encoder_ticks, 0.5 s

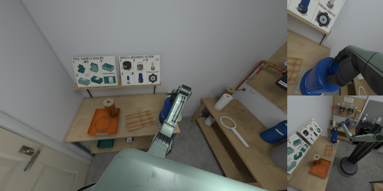R joints 105 39 83 12 -86 -16, -49 -691 375, 1 0 -100, 6 -100 0, 48, tips 22 22 149, 28 88 149, 5 89 150, -17 86 145. Torso joints 799. Base. Head -75 46. Camera 53 -74 1021, 19 -67 -72, -96 -27 0
3248,2487,2989,2179,1067,1867,48,22,22,149,28,88,149,5,89,150,-17,86,145,799,0,0,2048,1200,2570

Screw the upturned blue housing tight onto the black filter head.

3145,2486,2983,1821,1032,2384,32,23,55,140,27,77,147,5,78,147,-17,86,145,799,0,0,2048,1202,2571
